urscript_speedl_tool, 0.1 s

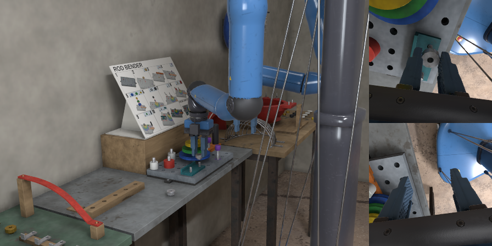R 225 408 1573, 0 100 0, 87 0 -50, 58. L 42 457 1441, 0 100 0, 91 0 -42, 26. Base. Camera 546, -1 23 97, 100 2 0

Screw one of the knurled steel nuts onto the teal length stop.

speedl(in_tool([0.000, 0.000, 0.000, 0.00, 0.00, 0.00]), a=5) # right
rq_move(99) # right
speedl(in_tool([0.000, 0.000, 0.012, 0.00, 0.02, -0.08]), a=5) # left
rq_move(254) # left
set_base([0.000, 0.000, 0.00])
